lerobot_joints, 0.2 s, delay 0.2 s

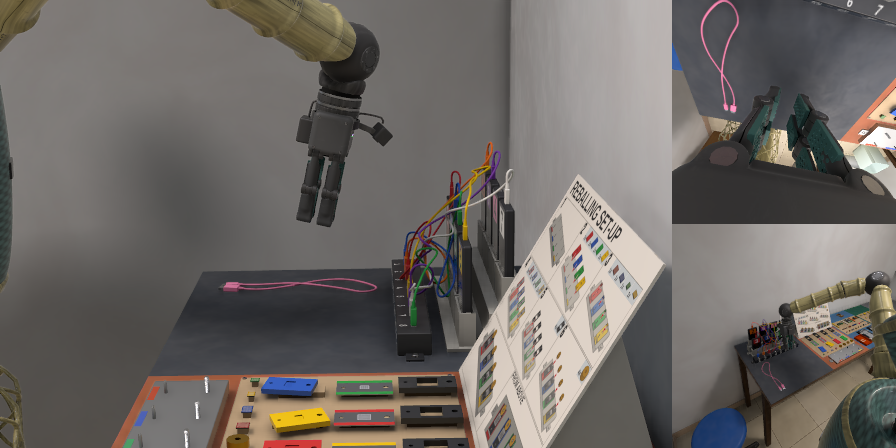R joints 142 47 28 110 -51 -72 54, 638 -334 161, -21 7 -97, -35 -94 1, 21. Torso joints 563. Base. Camera 284 -1889 521, 23 94 -23, 97 -24 -3
{"j1.pos": 142.5, "j2.pos": 47.3, "j3.pos": 27.8, "j4.pos": 110.0, "j5.pos": -51.4, "j6.pos": -71.9, "j7.pos": 53.6, "grip.pos": 19, "t1.pos": 563.0, "forward.pos": 0.0, "left.pos": 0.0, "turn_left.pos": 0.0}

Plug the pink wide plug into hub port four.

{"j1.pos": 133.4, "j2.pos": 44.3, "j3.pos": 31.9, "j4.pos": 110.1, "j5.pos": -38.1, "j6.pos": -74.6, "j7.pos": 55.3, "grip.pos": 37, "t1.pos": 562.5, "forward.pos": 0.1, "left.pos": 0.0, "turn_left.pos": 0.0}
